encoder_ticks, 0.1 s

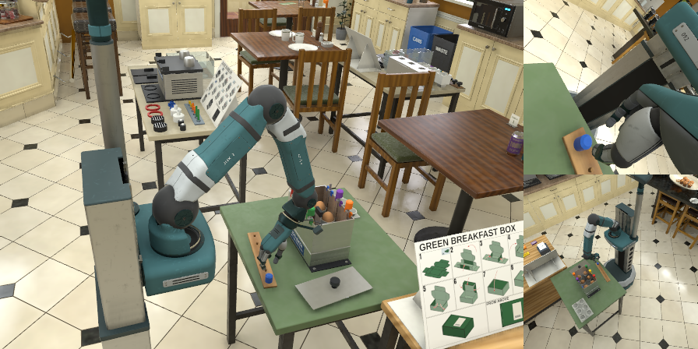R joints -10 41 119 58 170, 347 44 82, -4 10 -99, -95 -32 1, 18, tips 15 23 124, 15 70 125, 6 44 74. Torso joints 677. Base. Camera -90 -942 1033, 32 80 -51, 94 -34 5
1929,2516,3405,2703,3983,18,15,23,124,15,70,125,6,44,74,677,0,0,2048

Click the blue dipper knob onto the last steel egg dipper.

1930,2552,3396,2671,3981,18,15,23,124,15,70,125,6,44,74,678,0,0,2048
